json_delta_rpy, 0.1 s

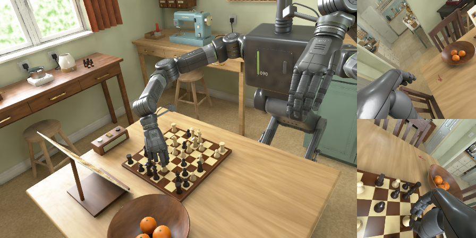R 600 -193 822, 0 0 -100, 50 87 0, 10, tips 15 34 124, 23 58 126, 6 60 125, -10 40 64, -21 39 57. L 520 261 1179, 0 0 -100, -100 0 0, 96, tips 15 12 123, 21 -106 124, 4 -106 125, -13 -107 122, -28 -104 102. Base. Camera 1093 433 1496, -59 -61 -53, -66 74 -12

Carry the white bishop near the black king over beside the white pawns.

{"right": {"position": {"x": -3.6, "y": 1.1, "z": 9.0}, "rotation": {"roll": 0.0, "pitch": 0.0, "yaw": -0.3}, "grip": 0.00, "thumb": {"thumb_x": 0.1, "thumb_y": 1.4, "thumb_z": -0.7}, "middle": {"middle_x": 0.0, "middle_y": -0.9, "middle_z": 0.0}, "ring": {"ring_x": 0.0, "ring_y": 0.0, "ring_z": -0.9}}}
